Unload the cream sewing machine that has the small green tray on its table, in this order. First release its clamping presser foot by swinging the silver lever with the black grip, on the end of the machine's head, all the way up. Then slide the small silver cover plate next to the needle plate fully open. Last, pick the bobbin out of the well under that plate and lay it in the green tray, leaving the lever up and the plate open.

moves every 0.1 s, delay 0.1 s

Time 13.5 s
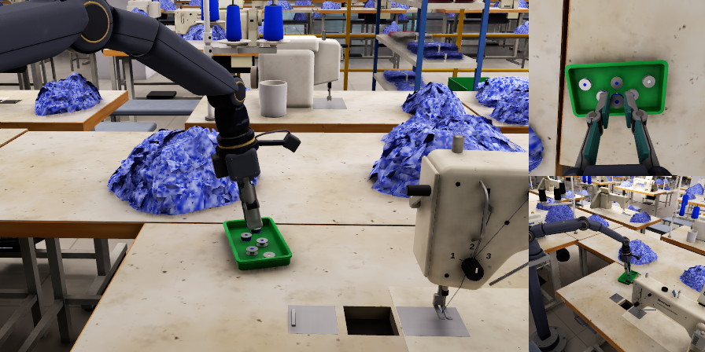C520 R493599473517598504522500402020e444511416

R486509497
R489513498500499500500
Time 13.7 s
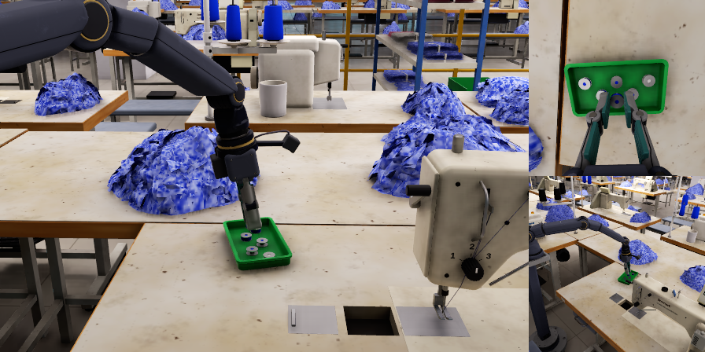C520 R492600473517598504521500402020e443510416

R495516498500499500510
R498514499500500500508
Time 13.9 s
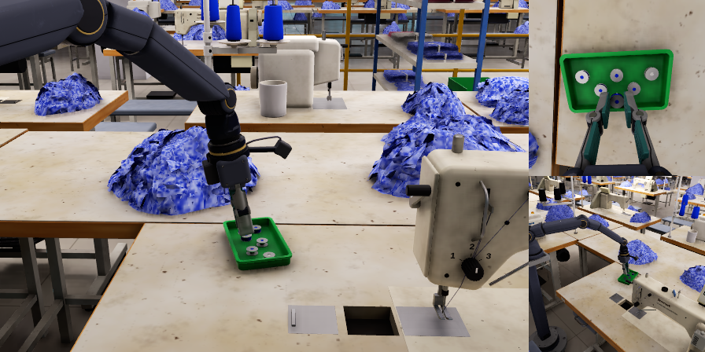C520 R489603472517598504522500402020e442509417

R499510500
R500505500
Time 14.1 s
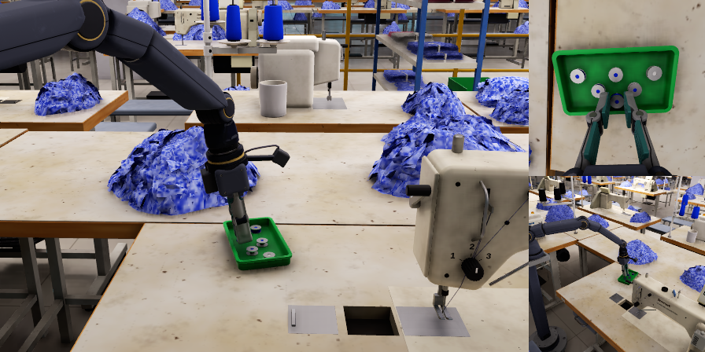C520 R488606472517598504522500402020e442511417

hold
R500500500
